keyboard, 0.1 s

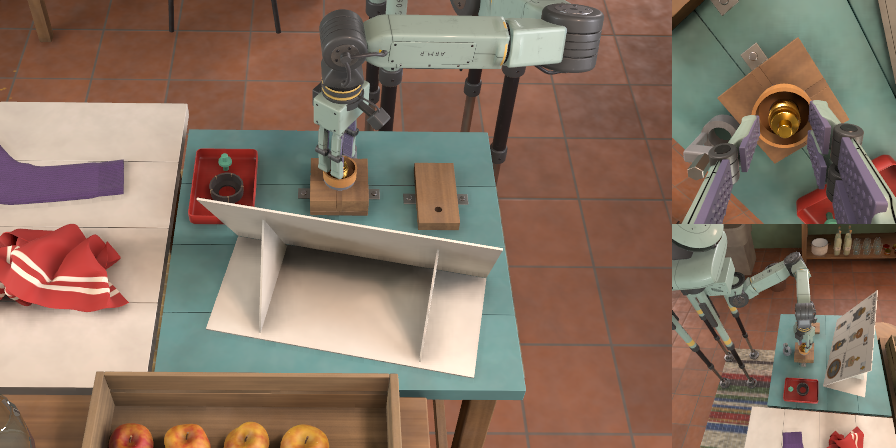R 23 1128 1087, 0 100 0, -58 0 -81, 40. Camera 1225, 1 77 64, 100 -1 0

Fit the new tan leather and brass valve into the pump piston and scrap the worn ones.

> r3
